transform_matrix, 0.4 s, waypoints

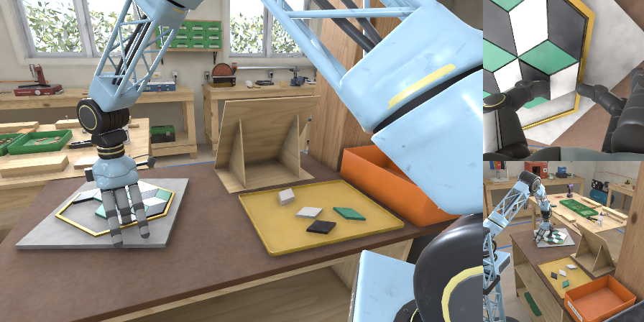R 746 -174 914, 0 1 -100, -85 53 1, 43, tips 0 -35 158, 30 114 165, 0 31 161, -30 114 165. Base. Camera 197 210 1329, 41 -82 -39, -89 -45 1
matrix: -0.527 -0.850 -0.003 0.746 -0.850 0.527 0.006 -0.174 -0.003 0.006 -1.000 0.914; gripper: 0.043; thumb: 0.000 -0.035 0.158; index: 0.030 0.114 0.165; middle: 0.000 0.031 0.161; ring: -0.030 0.114 0.165
base: 0.000 0.000 0.000

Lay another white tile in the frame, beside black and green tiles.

matrix: -0.613 -0.790 -0.009 0.724 -0.790 0.613 0.010 -0.186 -0.002 0.013 -1.000 0.928; gripper: 0.046; thumb: 0.000 -0.036 0.158; index: 0.030 0.124 0.157; middle: 0.000 0.033 0.160; ring: -0.030 0.124 0.158
